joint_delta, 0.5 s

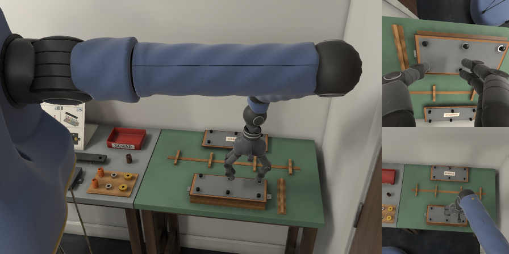R joints 49 94 -85 111 -54 -6 21, 413 -681 912, 2 7 -100, 12 99 7, 71, tips 0 -48 176, 15 46 177, -15 46 176. Torso joints 906. Base. Camera -705 -554 1909, 82 5 -57, 4 -100 -3

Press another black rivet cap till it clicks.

R500471510464490504495499t500500500i500500500m500500500 B500500500
